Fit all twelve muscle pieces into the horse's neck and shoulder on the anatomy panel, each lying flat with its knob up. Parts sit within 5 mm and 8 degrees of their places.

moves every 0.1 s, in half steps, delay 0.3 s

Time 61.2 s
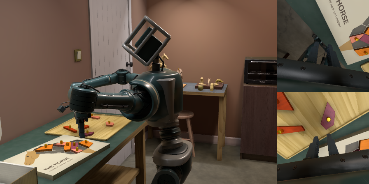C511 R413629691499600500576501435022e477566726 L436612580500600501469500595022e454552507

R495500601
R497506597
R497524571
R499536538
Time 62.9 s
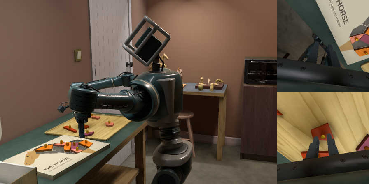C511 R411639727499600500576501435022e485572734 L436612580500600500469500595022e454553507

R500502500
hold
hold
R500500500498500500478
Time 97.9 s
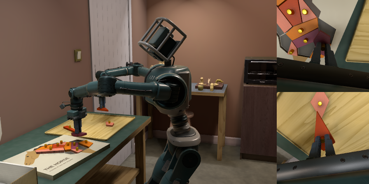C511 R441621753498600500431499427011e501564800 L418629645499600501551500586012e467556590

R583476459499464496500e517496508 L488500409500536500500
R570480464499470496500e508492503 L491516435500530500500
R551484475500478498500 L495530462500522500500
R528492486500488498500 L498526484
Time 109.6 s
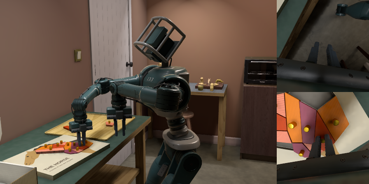C511 R426640630499600500588501548011e447575701 L479612583500600500600500508022e528558526

hold
hold
R500502500500500500510
hold
R500502500
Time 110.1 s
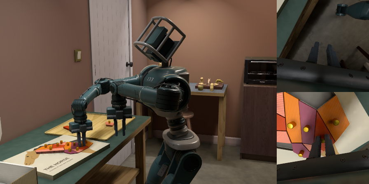C511 R426641630499600499588501548011e447576701 L479612583500600500600500508022e528558526

hold
hold
hold
R500494500 L476506499
R500486500e498484500 L447510497500502500500
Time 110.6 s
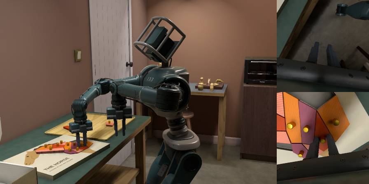C511 R426641630499600499588501548021e447576701 L479612583500600500600500508022e528558526

R498480500 L423516496
R498476500 L409518496500504500500e434484521
R500472500 L402518495e431482525
R501474504 L400520495500504502500e433490527
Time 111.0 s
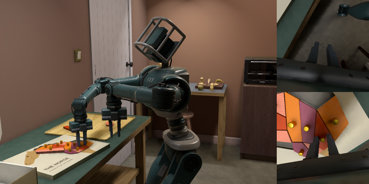C511 R426640630499600499588501548021e447575701 L474613583500600500600500507022e524557527

R499476506 L402520495500504502500e437498529
R499476508500502500500 L402520495500504502500e434500535
R500478512 L400520495
R498480516 L400520495500504502500
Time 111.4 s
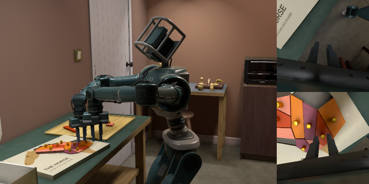C511 R426634630499600499588501548021e447571702 L451618582501600500600499504022e509554532

R497484521 L399518495
R497488523 L400518495500504502500
R497490523502502500500 L402520495
R499490522 L402520495498504502500
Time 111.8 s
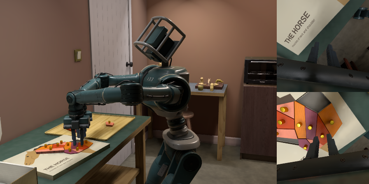C511 R425629633499600499588501547021e446568705 L429622581501600500600499501022e495555541

R498492518 L417516495
R498496514 L439510498
R499498508 L467504498
L490502499500502502500
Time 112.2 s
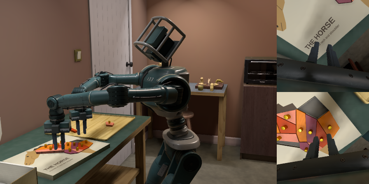C511 R425627638499600500589501546021e446567709 L408626580501600500600499499022e480560554

hold
L500500498500500502500
hold
hold
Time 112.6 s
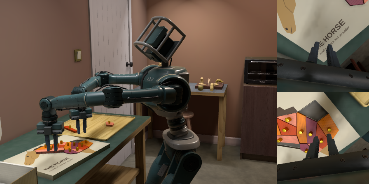C511 R425626640499600500589501546021e446567711 L402627580500600500600500498022e475563561

hold
hold
R500500502
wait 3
B500500497
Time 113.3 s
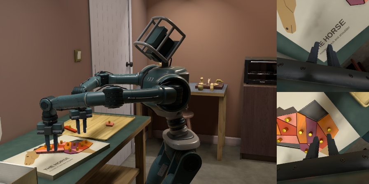C511 R425626640499600500589501546021e446567711 L402627579499600500600501498022e475563561

B500500490
R500500500 B500500480
L500500502 B500500469
B500500459
B500500450
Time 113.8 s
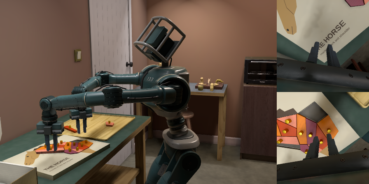C511 R424626641499600500589501545021e447567713 L401627581499600500600501497022e474563562

B500500442
B500500435
B500500430
B500500425
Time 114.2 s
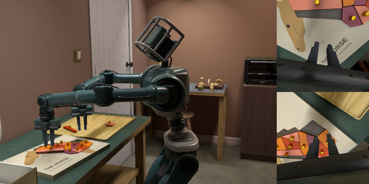C511 R423626656499600500594501534021e453567724 L393627599499600500599501485022e463563571

B500500422
B500500421
B500500422
B499500424
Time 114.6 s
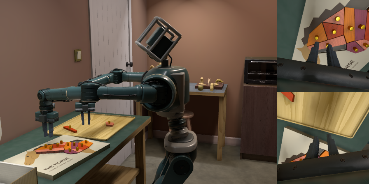C511 R425626681499600500599501514021e469567742 L383627632500600500594501465022e446563590

B499500427
B500500431
B500500437
B500500446
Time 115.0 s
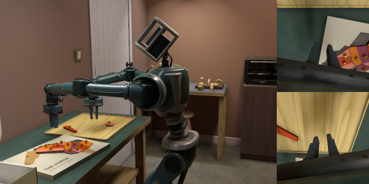C511 R433627709499600500599501490021e491567757 L381627671500600500582500443022e432563616

B500500454
B500500463
B500500473
B500500484
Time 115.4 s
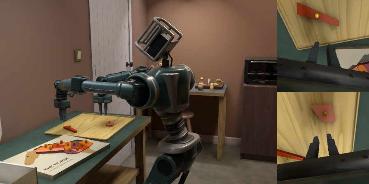C511 R445627730499600500596501471021e511567766 L387627702500600500570500429022e426563638

hold
hold
hold
hold
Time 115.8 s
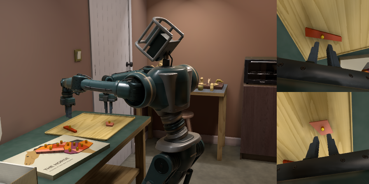C511 R452626738499600500593501463021e520567769 L391627716500600500563501423022e424563649

hold
R500514502 L500514502
R501530504498500500500 L501528504
R501546504 L501546504
